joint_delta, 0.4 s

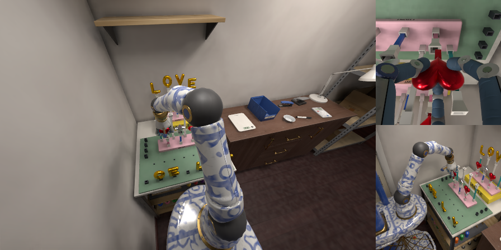R joints -10 28 11 98 -14 43 -32, 566 144 224, 23 -1 -97, 49 87 11, 30, tips 0 -22 145, 20 11 145, -22 12 146. Torso joints 587. Base. Head -14 45. Camera 19 131 814, 68 -17 -71, -24 -97 0

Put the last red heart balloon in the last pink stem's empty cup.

R511515497483498496486486t500506498i491497497m513494494 B500500500
